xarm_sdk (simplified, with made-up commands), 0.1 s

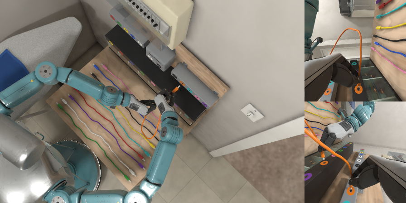R 712 -241 268, 80 11 -60, -6 99 10, 0, tips 15 37 125, 17 53 126, 6 44 67. L 653 -196 130, 76 -19 -62, 8 98 -20, 0, tips 14 -38 125, 16 -55 126, 6 -44 68. Base. Camera 419 -418 1486, 17 17 -97, 71 -71 0
right.set_servo_cartesian([712.3, -240.8, 267.8, 170.4, 52.9, 176.0])
right.set_gripper_position(0)
right.move_thumb(14.8, 37.2, 124.8)
right.move_index(16.8, 52.9, 126.0)
right.move_middle(6.3, 43.9, 67.4)
left.set_servo_cartesian([652.6, -196.0, 130.2, -161.9, 49.5, -170.7])
left.set_gripper_position(0)
left.move_thumb(14.4, -38.3, 124.7)
left.move_index(16.0, -55.1, 126.4)
left.move_middle(6.4, -43.8, 67.8)
base.move(0.0, 0.0, 0.0)

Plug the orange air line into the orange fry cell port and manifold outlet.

right.set_servo_cartesian([722.9, -240.1, 267.8, 170.4, 52.9, 176.0])
right.move_thumb(16.1, 46.0, 121.9)
right.move_index(17.8, 44.4, 122.6)
right.move_middle(6.3, 43.9, 67.2)
left.set_servo_cartesian([663.9, -197.4, 131.2, -161.9, 49.5, -170.7])
left.move_thumb(15.5, -46.4, 122.8)
left.move_index(17.5, -43.9, 122.6)
left.move_middle(6.4, -43.7, 68.3)
